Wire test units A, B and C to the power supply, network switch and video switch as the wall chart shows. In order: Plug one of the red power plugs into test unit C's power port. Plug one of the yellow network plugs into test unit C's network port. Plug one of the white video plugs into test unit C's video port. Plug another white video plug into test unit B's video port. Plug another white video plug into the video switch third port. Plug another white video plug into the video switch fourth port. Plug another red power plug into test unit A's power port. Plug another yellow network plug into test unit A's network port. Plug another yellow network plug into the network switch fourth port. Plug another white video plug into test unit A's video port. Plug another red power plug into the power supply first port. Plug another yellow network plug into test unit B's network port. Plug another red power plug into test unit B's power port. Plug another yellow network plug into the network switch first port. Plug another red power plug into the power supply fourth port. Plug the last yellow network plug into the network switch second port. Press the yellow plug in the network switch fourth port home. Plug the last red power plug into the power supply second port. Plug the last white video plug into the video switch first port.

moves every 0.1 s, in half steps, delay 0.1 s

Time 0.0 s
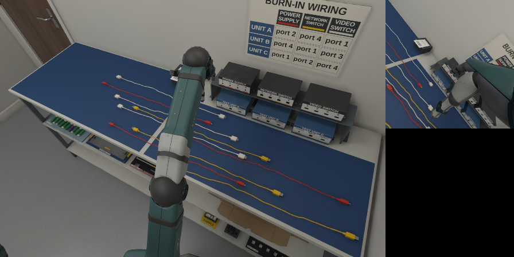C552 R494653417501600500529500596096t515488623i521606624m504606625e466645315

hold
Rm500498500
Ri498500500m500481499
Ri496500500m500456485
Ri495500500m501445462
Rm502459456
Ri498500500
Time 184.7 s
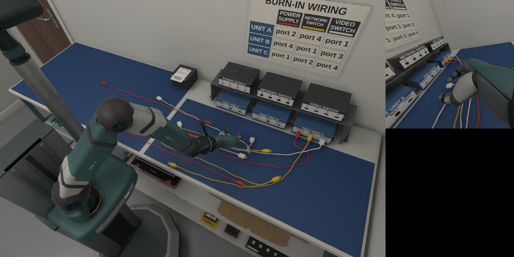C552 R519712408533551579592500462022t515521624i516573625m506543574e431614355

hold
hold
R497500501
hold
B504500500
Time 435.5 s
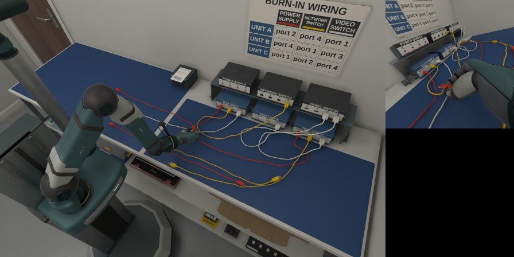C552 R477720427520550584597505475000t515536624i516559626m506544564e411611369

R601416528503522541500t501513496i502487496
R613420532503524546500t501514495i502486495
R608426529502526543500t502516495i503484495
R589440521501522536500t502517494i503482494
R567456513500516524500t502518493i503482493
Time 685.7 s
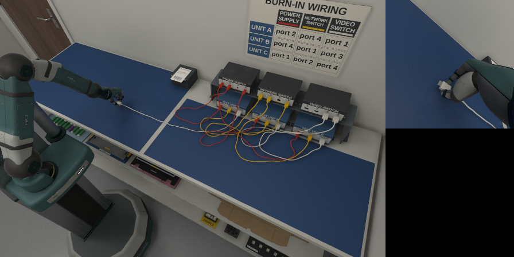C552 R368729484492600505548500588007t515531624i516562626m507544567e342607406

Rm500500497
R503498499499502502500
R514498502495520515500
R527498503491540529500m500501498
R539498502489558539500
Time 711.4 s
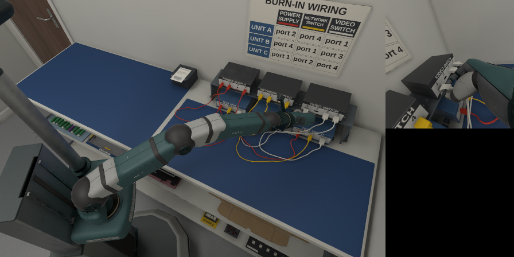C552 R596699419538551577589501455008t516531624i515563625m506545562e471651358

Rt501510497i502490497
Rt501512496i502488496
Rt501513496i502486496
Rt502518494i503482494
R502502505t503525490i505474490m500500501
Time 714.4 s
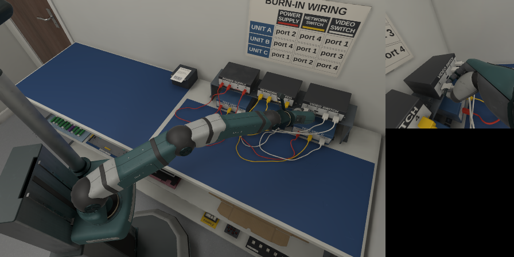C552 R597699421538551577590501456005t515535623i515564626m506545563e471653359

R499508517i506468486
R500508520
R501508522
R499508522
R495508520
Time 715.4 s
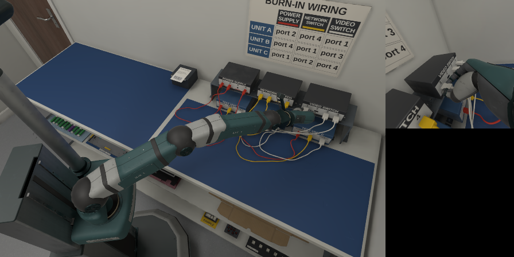C552 R597699422538551577590500456005t515535623i515564626m506545563e471654359

hold
R498502504t501513496i503483495
R501502498498500499500t501500500i500499500
Rt500498500i500502500
R497500501t500497500i500504500
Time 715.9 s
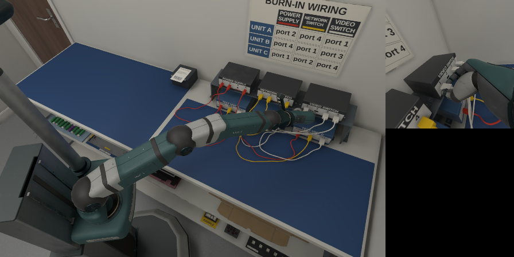C552 R597699421538551577590500456008t516532624i515566626m506545563e471654359

R497498501t500497500i500504500
R497492497
R492476488500502500500t500497500i500501500m500499502
R487460476t500497500i500499499m500499505
R479450464500504500500t500497501m500500506
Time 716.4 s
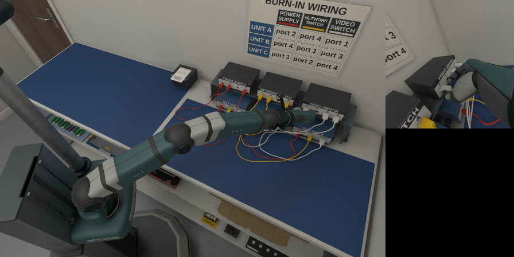C552 R596696419538551577590500456013t515529623i516569626m506545564e471650358

R474446455500504500500m500500506
R474454460499504502500m500500503
R481466469t500499500m500500502
R491482485m500500502
R498494495500500500500
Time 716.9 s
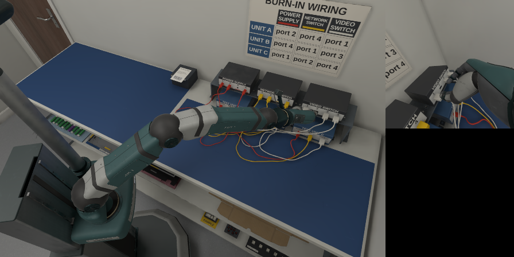C552 R590684409541551575588500453015t515526624i516568625m506544571e464633353

R499500502m500500502
hold
Rm500500502
hold
R501500498m500499501
hold
R502500496
hold
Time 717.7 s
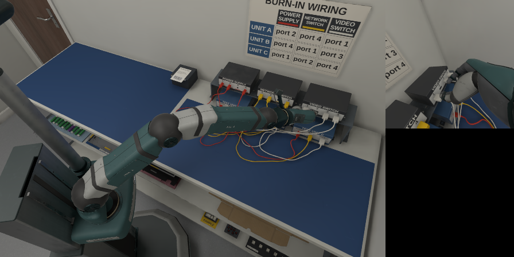C552 R590684409541551575588500453015t515526624i516568625m507544574e464632353

hold
hold
R469492486500500500500t500487500i499513500
R435482473t500484500i499516500
R410470461t500486500
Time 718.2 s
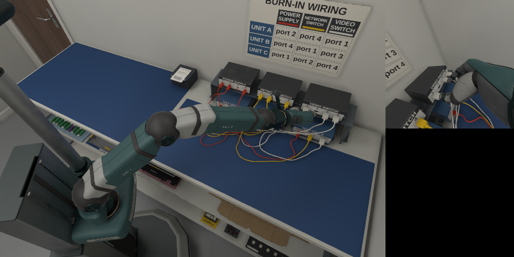C552 R586683407541551575588500452024t515520624i515575625m507543574e462629352

R395470456i500506500
R389470454499500502500
R390470457
R408476465499500502500
R432482476
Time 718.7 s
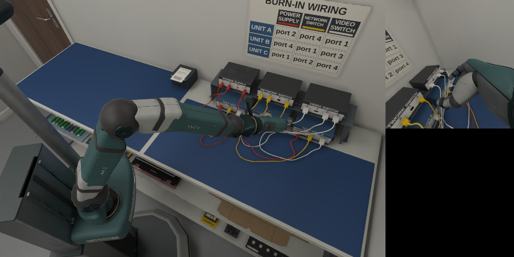C552 R558675395542551575587500451039t515510624i515584625m507543574e441606344

R463492490
R487498499
hold
hold
hold
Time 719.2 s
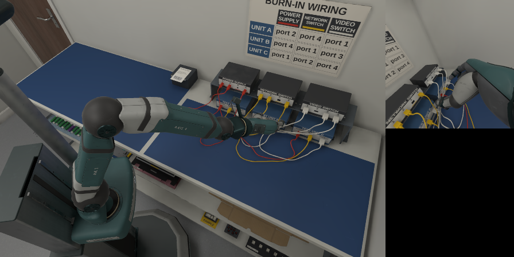C552 R551673392542552575587500451039t515510624i515584625m507543574e434601341

hold
R499498502
hold
hold
hold
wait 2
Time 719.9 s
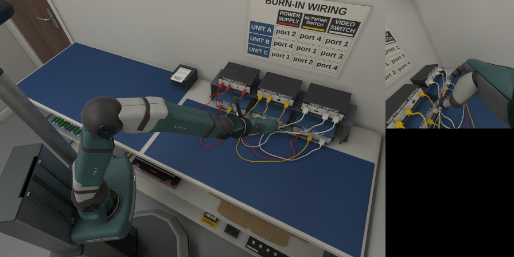C552 R551673393541552575587500452039t515510624i515584625m507543574e434601341

hold
hold
hold
hold
hold
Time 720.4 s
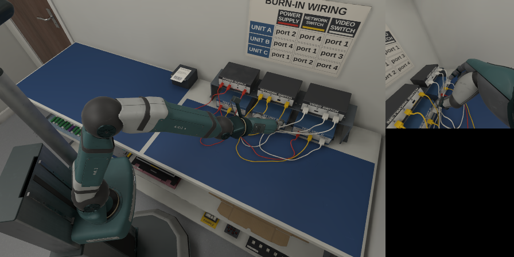C552 R551673393541552575587500452039t515510624i515584625m507543574e434601341

done
